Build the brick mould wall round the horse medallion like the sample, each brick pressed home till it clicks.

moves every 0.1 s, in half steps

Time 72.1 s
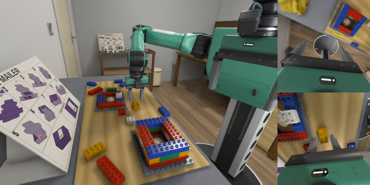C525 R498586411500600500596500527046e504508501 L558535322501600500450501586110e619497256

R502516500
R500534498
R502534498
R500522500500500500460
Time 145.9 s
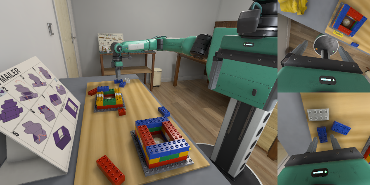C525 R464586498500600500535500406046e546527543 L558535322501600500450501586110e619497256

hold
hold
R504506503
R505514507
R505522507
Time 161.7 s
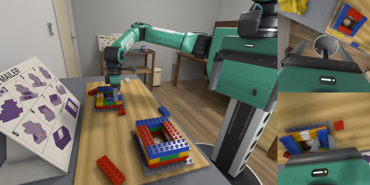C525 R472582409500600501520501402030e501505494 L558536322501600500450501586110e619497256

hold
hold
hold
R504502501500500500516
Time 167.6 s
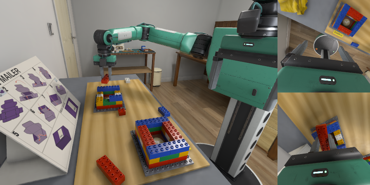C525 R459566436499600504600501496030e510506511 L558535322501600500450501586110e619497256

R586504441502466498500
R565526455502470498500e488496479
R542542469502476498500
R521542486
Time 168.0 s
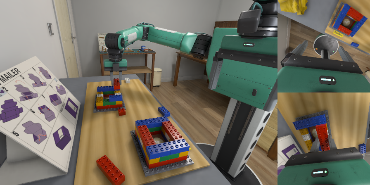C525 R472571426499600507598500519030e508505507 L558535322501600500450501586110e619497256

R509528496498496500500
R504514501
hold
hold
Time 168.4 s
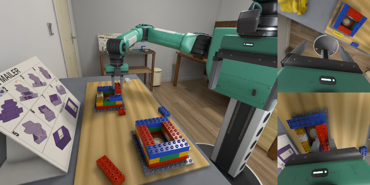C525 R473575425499600506598500520030e508507507 L558535322501600500450501586110e619497256

hold
R502504500
R502510500
R502512498
R503510496
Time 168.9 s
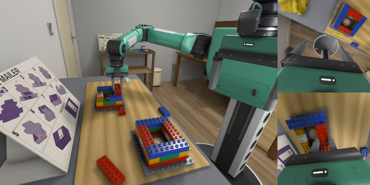C525 R473577425499600506598500520030e508507507 L558535322501600500450501586110e619497256

R503512496494500499500
R502516498490500498500
R502518502492500499500
R502518500
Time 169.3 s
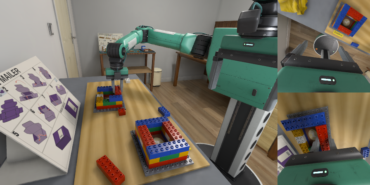C525 R473580425500600501598500520030e508509509 L558535322501600500450501586110e619497256

R502512500
hold
hold
R502522500
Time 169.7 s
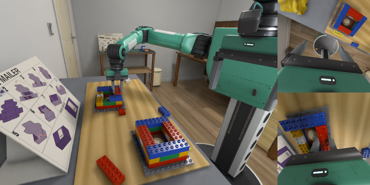C525 R473581425500600501598500520030e508510509 L558535322501600500450501586110e619497256

R502536500
R502542500
R502546500
R502548500
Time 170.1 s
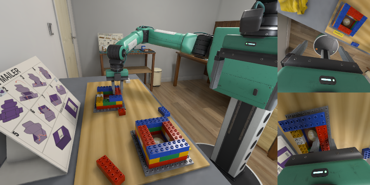C525 R473582425499600501598500520030e508510508 L559535322501600500450501586110e619497256

R502544500
R502526502e500498500
R504506503
R504502503
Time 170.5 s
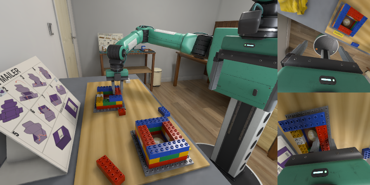C525 R473582425500600501598500520030e508509508 L558536322501600500450501586110e619497256

hold
hold
hold
R504502501500500500516
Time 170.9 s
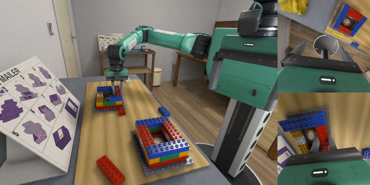C525 R473582425500600501598500520030e508509508 L558535322501600500450501586110e619497256

hold
hold
hold
hold
R502496500
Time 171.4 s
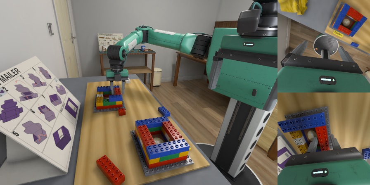C525 R473583425500600501598500520046e509509509 L558535322501600500450501586110e619497256

hold
R502498500
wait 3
R502498500
hold
hold
R502484500
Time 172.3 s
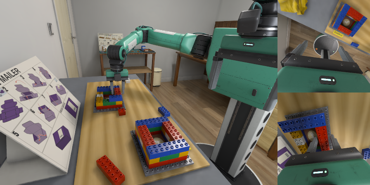C525 R473582425500600501598500520046e509509509 L558535322501600500450501586110e619497256

R506468499
R526450489500498500500
R551444477500496500500
R576460463500494500500
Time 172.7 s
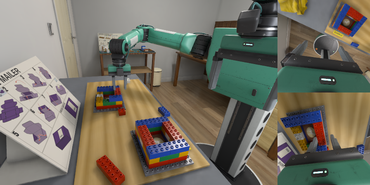C525 R478574423500600501598500522046e509507509 L558535322501600500450501586110e619497256

R591486456500494500500
R596504455500494500500e485484473
R596510455500494500500
R598512455500494500500
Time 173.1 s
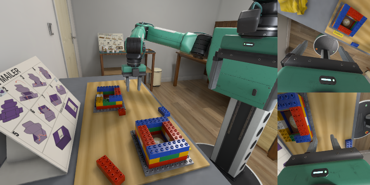C525 R497573413499600501597501526046e507504504 L558535322501600500450501586110e619497256

R598514455500494500500
R600512455500494498500
R598512455498494498500e472490430
R595518457498494500500e471490424
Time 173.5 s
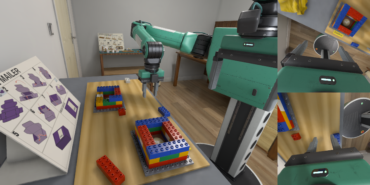C525 R517576404499600501595500530046e501502492 L558535322501600500450501586110e619497256

R589524459500494500500e470496419
R569532468500494498500e477502427
R547538478e481514446
R524534490498498500500e489518472
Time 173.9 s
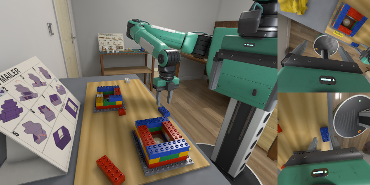C525 R532583397500600501594500534046e496503477 L558535322501600500450501586110e619497256

R509524498
hold
hold
hold
hold
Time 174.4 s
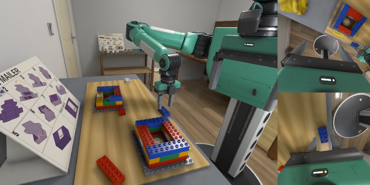C525 R533586396499600500594500534046e495504476 L558535322501600500450501586110e619496256

R502518500
R502536500500498500500
R502536500
R500522500500500500460
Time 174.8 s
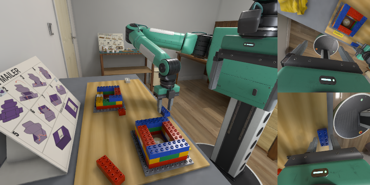C525 R533591396499600501594500535046e494508475 L558535322501600500450501586110e619496256

R502512500500500500460
R502504500500500500466
hold
R502504502
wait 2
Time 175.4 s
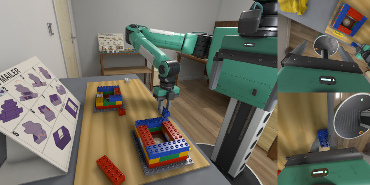C525 R533593396500600501594500535030e494509474 L558535322501600500450501586110e619496256

R502490502
R500472502500498500500
R494448501500486500500e508466514
R485432503500474500500
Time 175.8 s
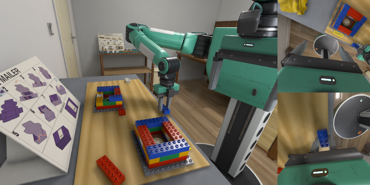C525 R532588396500600500592500538030e495505476 L558535322501600500450501586110e619497256

R469430504500466500500
R452438505500464500500
R437452509502462500500
R429466509502462500500
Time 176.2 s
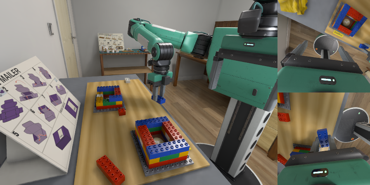C525 R522575397500600501579500561030e498500484 L558535322501600500450501586110e619496256

R423476508500464502500
R423484508500464502500e508502522
R423486510500462500500e507502518
R421486510500462500500e506504513
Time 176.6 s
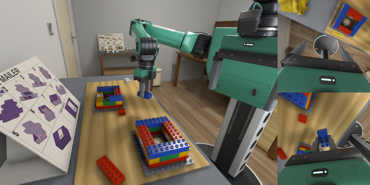C525 R506571399500600501560499580030e500501490 L558535322501600500450501586110e619497256

R421486508500464502500e502508509
R421486508500464502500e501504504
R423486508500462502500
R421486510500462500500
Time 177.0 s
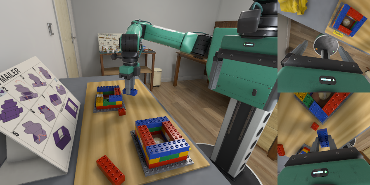C525 R489568401500600500537500593030e501502492 L558535322501600500450501586110e619497256

R423486508502464500500
R423486508502464502500
R423486508500462502500
R421490508500462502500
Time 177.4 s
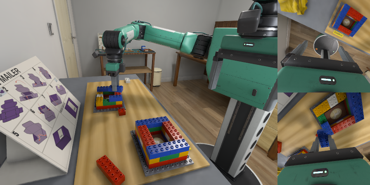C525 R474566403500600501514499599030e500503491 L558535322501600500450501586110e619497256

R425504509500464500500e490506478
R431516508500466500500e490508478
R450530505500470502500e491512482
R473538503500476502500
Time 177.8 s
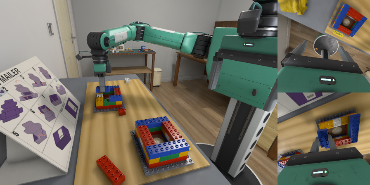C525 R457569405500600500486500599030e499505488 L558535322501600500450501586110e619497256

R491534502
R498522500500496502500
R502510498
R504502499
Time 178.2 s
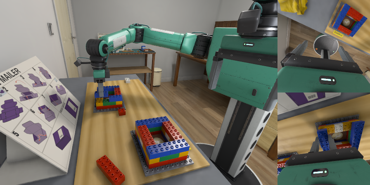C525 R456575405499600501480499598030e498507487 L558535322501600500450501586110e619497256

hold
hold
R502508500
R502520500
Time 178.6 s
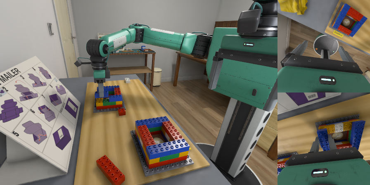C525 R456576405499600501480499598030e498507487 L558535322501600500450501586110e619497256

R504524501
R506520501
R506516501
R504514501
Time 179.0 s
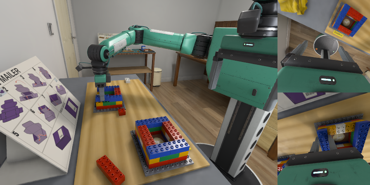C525 R457581405499600501480499598030e498509487 L558535322501600500450501586110e619497256

R502508500
R502506500500500498500
hold
hold
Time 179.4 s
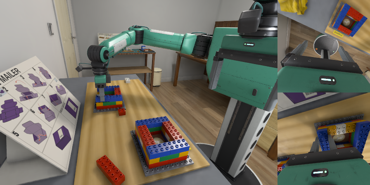C525 R457581405499600501480499598030e498510487 L558535322501600500450501586110e619497256

R502520500500500500500
R502532500
R502538500
R502540500
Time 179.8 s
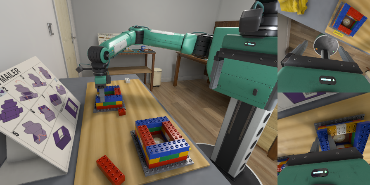C525 R457582405499600500480499598030e497510486 L558535322501600500450501586110e619497256

R502542502
R502540502
R502522502
R504506503
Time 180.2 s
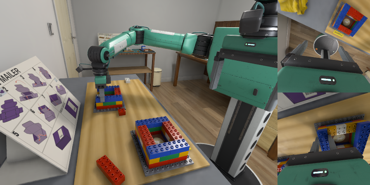C525 R457582405499600500480499598030e497511486 L558535322501600500450501586110e619497256

R504502503
hold
hold
hold
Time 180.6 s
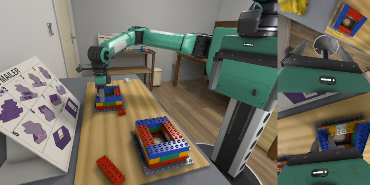C525 R456582405499600500480499598030e498510487 L558535322501600500450501586110e619497256

R504502503500500498516
hold
hold
hold
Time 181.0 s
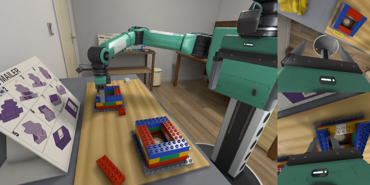C525 R457582405500600501480499598046e498511487 L558535322501600500450501586110e619497256

hold
hold
R502482498e499488494
R503466494500502502500
R509448473500512502500
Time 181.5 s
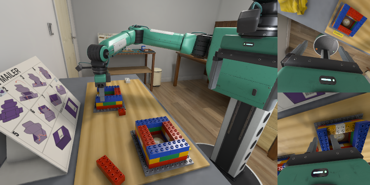C525 R457579405499600500480499598046e498508487 L558535322501600500450501586110e619496256

R518444448500522500500
R523460419500528500500
R528484403500530500500
R531502396500532500500e482490407
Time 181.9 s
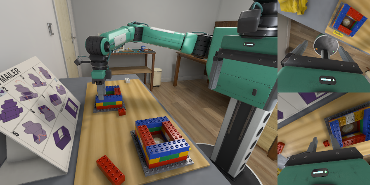C525 R461571390499600501499499600046e495505475 L558535322501600500450501586110e619496256

R531506398500532500500e487492406
R531508398500532500500e489500402
R531508398500532500500e494504401
R531508398498532500500e499504404
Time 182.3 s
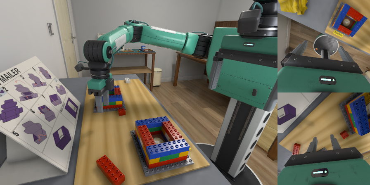C525 R467573368500600501523499597046e493504456 L558535322501600500450501586110e619496256

R531510398498532502500
R528510401500532502500
R529508400500532500500
R531508400500532500500
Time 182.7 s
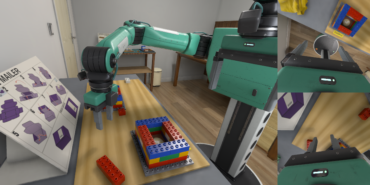C525 R472575349499600501542499591046e495505435 L558535322501600500450501586110e619497256

R531510398498532502500
R530514402498532502500
R527520407500532502500
R522530427500526500500
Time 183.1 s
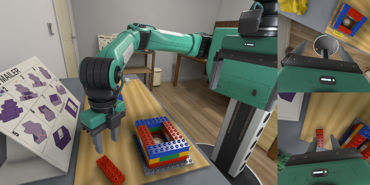C525 R478579325499600501565500576046e501509414 L558535322501600500450501586110e619497256

R515536452498518500500
R508534479498510500500
R501524496
R500510502
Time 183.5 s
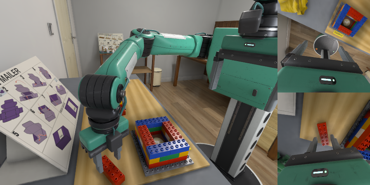C525 R480586318500600501571500570046e504514407 L558535322501600500450501586110e619497256

R502502502500500502500
hold
hold
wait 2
R499498504
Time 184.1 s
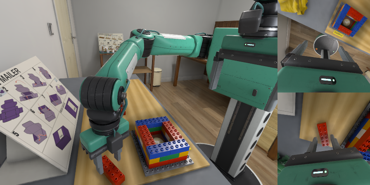C525 R480586318499600501571500570046e504514407 L558535322501600500450501586110e619497256

R499498506
hold
hold
hold
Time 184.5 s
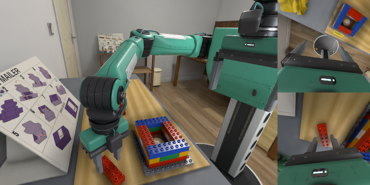C525 R480586319499600501571500570046e503514407 L558535322501600500450501586110e619497256

R504516503
R504532503e504516491
R504534503
R502522500500500500460
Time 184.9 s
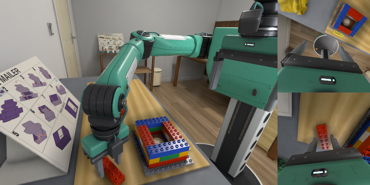C525 R480591319499600501571500570046e504516406 L558535322501600500450501586110e619496256

R502512502500500500460
R502504502498500500460
hold
R500502502500500500500
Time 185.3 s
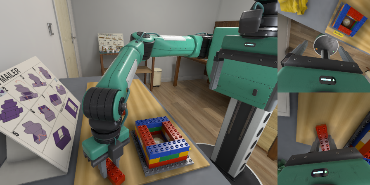C525 R480593318499600501571500570030e504517406 L558535322501600500450501586110e619496256

hold
hold
hold
hold
R501486504
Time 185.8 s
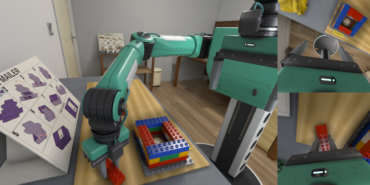C525 R480593318499600501571500570030e504517406 L558535322501600500450501586110e619496256

R501468508
R493442527500506500500
R486432552500510500500
R477440581500514500500
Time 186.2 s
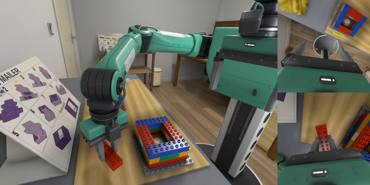C525 R478581326499600501575501567030e501510412 L558535322501600500450501586110e619496256

R472464599502516500500
R468478608502516500500
R468482608502516500500e479478592
R468482610502518500500
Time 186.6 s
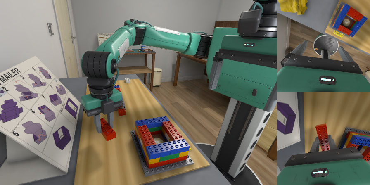C525 R472577345498600502581500559030e495504433 L558535322501600500450501586110e619497256

R468480608502518500500
R468482608502516500500
R468484608504516501500
R468482608504518501500
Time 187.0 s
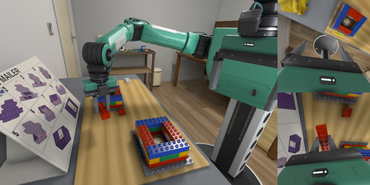C525 R465574368498600503588500548030e493501453 L558535322501600500450501586110e619497256

R468482606502518500500e505490582
R470482606502516500500e510490581
R470482606502516500500e512494577
R468484608502516500500
